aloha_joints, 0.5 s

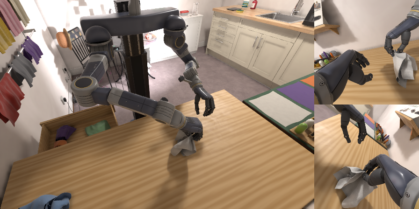R joints 16 84 -95 62 118 -50 -48, 558 56 891, 2 10 -99, 14 99 10, 2, tips 16 40 123, 21 57 125, 4 57 125, -13 53 121, -27 55 109. L joints 99 38 -118 127 -5 -46 69, 470 179 896, 51 -32 -80, -86 -29 -43, 29, tips 15 -25 124, 21 -69 125, 4 -69 125, -13 -69 122, -28 -71 110. Torso joints 530. Base. Camera 879 -232 1449, -69 27 -67, 39 92 -3
[1.723, 0.669, -2.059, 2.209, -0.082, -0.800, 1.199, 0.30, 0.015, -0.025, 0.124, 0.021, -0.069, 0.125, 0.004, -0.069, 0.125, -0.013, -0.069, 0.122, -0.028, -0.071, 0.110, 0.274, 1.470, -1.655, 1.085, 2.053, -0.871, -0.841, 0.02, 0.016, 0.040, 0.123, 0.021, 0.057, 0.125, 0.004, 0.057, 0.125, -0.013, 0.053, 0.121, -0.027, 0.055, 0.109, 0.530, 0.000, 0.000, 0.000]

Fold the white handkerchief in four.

[1.738, 0.591, -2.145, 2.231, -0.275, -0.868, 1.569, 0.28, 0.015, -0.026, 0.124, 0.021, -0.068, 0.125, 0.004, -0.068, 0.125, -0.013, -0.069, 0.122, -0.028, -0.071, 0.110, 0.313, 1.576, -1.618, 1.146, 2.069, -0.852, -0.693, 0.00, 0.016, 0.046, 0.121, 0.021, 0.053, 0.123, 0.004, 0.056, 0.124, -0.013, 0.053, 0.121, -0.027, 0.055, 0.109, 0.530, 0.000, 0.000, 0.000]
